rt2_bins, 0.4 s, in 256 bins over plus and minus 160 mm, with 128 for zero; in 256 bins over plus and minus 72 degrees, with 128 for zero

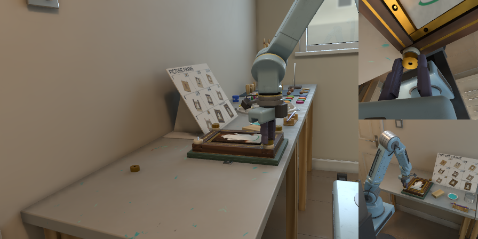R 340 -137 69, 0 0 -100, -34 -94 0, 25. Base. Camera 203 691 304, 44 -87 -20, -90 -43 -7

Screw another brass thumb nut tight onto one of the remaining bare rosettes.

0 124 132 127 128 128 66 254 128 128 128
